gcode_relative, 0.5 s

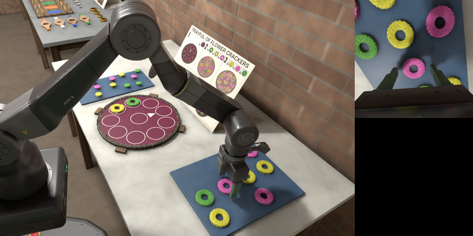R 660 -123 31, 0 0 -100, 0 -100 0, 78. Base. Camera 331 -606 739, 23 74 -63, 96 -26 4

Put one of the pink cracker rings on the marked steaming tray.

G91 G1 X-0.1 Y0.6 Z-6.5 A0.0 B0.2 C0.0 S54.9
